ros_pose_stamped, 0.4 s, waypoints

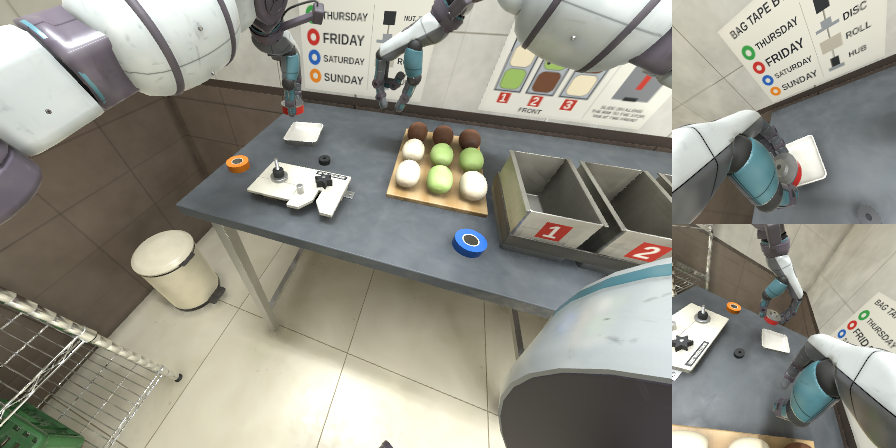R 670 -506 1002, -1 0 -100, 94 35 -1, 7, tips 21 39 153, 24 78 155, 9 54 93. L 844 -328 985, -1 1 -100, -84 54 1, 48, tips 22 -23 153, 30 -92 154, 6 -91 154. Base. Camera 244 -45 1228, 56 -39 -73, -57 -82 0
right_pose: {position: {x: 0.6702, y: -0.5059, z: 1.0022}, orientation: {x: -0.570, y: -0.822, z: 0.001, w: 0.004}}
right_gripper: {position: 0.0071}
right_thumb: {thumb_x: 0.0212, thumb_y: 0.0386, thumb_z: 0.1531}
right_index: {index_x: 0.0236, index_y: 0.0780, index_z: 0.1548}
right_middle: {middle_x: 0.0086, middle_y: 0.0542, middle_z: 0.0933}
left_pose: {position: {x: 0.8436, y: -0.3277, z: 0.9848}, orientation: {x: 0.479, y: -0.878, z: -0.005, w: 0.004}}
left_gripper: {position: 0.0480}
left_thumb: {thumb_x: 0.0216, thumb_y: -0.0233, thumb_z: 0.1533}
left_index: {index_x: 0.0299, index_y: -0.0921, index_z: 0.1544}
left_middle: {middle_x: 0.0058, middle_y: -0.0915, middle_z: 0.1540}
base: {forward: 0.0000, left: 0.0000, turn_left: 0.000}

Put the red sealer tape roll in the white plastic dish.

right_pose: {position: {x: 0.6701, y: -0.5060, z: 1.0021}, orientation: {x: -0.570, y: -0.822, z: 0.000, w: 0.004}}
right_gripper: {position: 0.0073}
right_thumb: {thumb_x: 0.0214, thumb_y: 0.0386, thumb_z: 0.1536}
right_index: {index_x: 0.0237, index_y: 0.0773, index_z: 0.1542}
right_middle: {middle_x: 0.0085, middle_y: 0.0544, middle_z: 0.0938}
left_pose: {position: {x: 0.8885, y: -0.3660, z: 0.9486}, orientation: {x: 0.519, y: -0.855, z: 0.003, w: 0.000}}
left_gripper: {position: 0.0333}
left_thumb: {thumb_x: 0.0225, thumb_y: -0.0343, thumb_z: 0.1518}
left_index: {index_x: 0.0297, index_y: -0.0850, index_z: 0.1533}
left_middle: {middle_x: 0.0060, middle_y: -0.0888, middle_z: 0.1532}
base: {forward: 0.0000, left: -0.0001, turn_left: 0.000}
